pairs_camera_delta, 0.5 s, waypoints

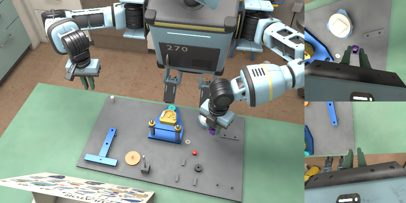R -243 -60 1050, 5 64 77, -100 -2 8, 14. L 232 105 1029, 5 64 77, 76 48 -45, 24. Base. Camera 1843, -5 -64 -77

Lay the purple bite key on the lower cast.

R: position x=+0 y=+0 z=+0 | L: position x=-114 y=-54 z=+10 rotation rx=-0.9 ry=-11.9 rz=-14.1 grip=-6 | base forward=+0 left=+0 turn_left=+0.0
